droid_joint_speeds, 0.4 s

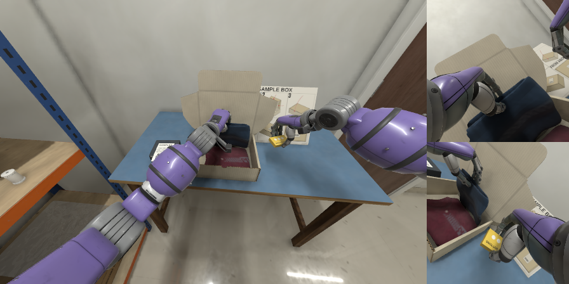R joints 76 66 -49 102 61 -56 20, 570 -313 170, 12 -1 -99, 97 24 11, 40, tips 14 18 124, 21 73 125, 4 72 125, -13 72 122. L joints 68 3 -46 80 -4 -32 36, 672 -119 187, 62 -33 -71, -63 34 -70, 17, tips 16 -30 125, 22 -63 126, 4 -61 126, -12 -57 121. Torso joints 440. Base. Head -6 41. Camera 166 -9 532, 75 -8 -65, -10 -99 0

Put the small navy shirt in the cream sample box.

[0.00, 0.00, 0.00, 0.00, 0.00, 0.00, 0.00, 0.74, 0.003, 0.002, -0.002, 0.000, 0.000, 0.000, 0.000, 0.000, 0.000, 0.000, 0.000, 0.000, -0.04, 0.13, -0.15, 0.34, 0.35, -0.65, -0.11, 0.98, 0.002, -0.001, 0.001, 0.000, 0.000, 0.000, 0.000, 0.000, 0.000, 0.000, 0.000, 0.000, 0.000, 0.000, 0.000, 0.000, 0.00, 0.00]
